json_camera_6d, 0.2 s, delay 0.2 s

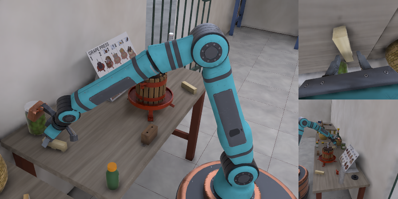R -418 168 1182, -53 60 60, -33 51 -79, 50. Camera 837, 4 -84 -55
{"arm": {"position": [-0.418, 0.168, 1.182], "rotation": [0.780, 0.622, 0.070, -0.334, 0.508, -0.794], "gripper": 0.050}}

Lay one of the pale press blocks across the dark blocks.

{"arm": {"position": [-0.418, 0.170, 1.182], "rotation": [0.778, 0.624, 0.071, -0.334, 0.506, -0.795], "gripper": 0.012}}
